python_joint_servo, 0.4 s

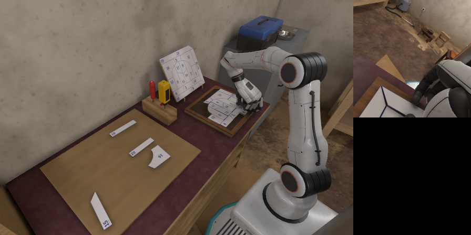R joints 25 25 92 -58 114 117, 449 -293 25, 2 -6 -100, -99 -11 -1, 10, tips 25 45 154, 26 89 157, 9 64 89, -15 61 79, -31 59 72. Torso joints 408. Base. Camera 80 575 744, 54 -50 -67, -68 -74 1
arm.servo_j([0.440, 0.438, 1.614, -1.013, 1.986, 2.036])
arm.gripper.move(0.010)
arm.move_thumb(0.025, 0.045, 0.154)
arm.move_index(0.026, 0.089, 0.157)
arm.move_middle(0.009, 0.064, 0.089)
arm.move_ring(-0.015, 0.061, 0.079)
arm.move_little(-0.031, 0.059, 0.072)
torso.move(0.408)
base.move(0.000, 0.000, 0.000)

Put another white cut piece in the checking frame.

arm.servo_j([0.441, 0.436, 1.621, -1.010, 1.980, 2.039])
arm.gripper.move(0.007)
arm.move_thumb(0.025, 0.046, 0.154)
arm.move_index(0.025, 0.088, 0.156)
arm.move_ring(-0.015, 0.062, 0.079)
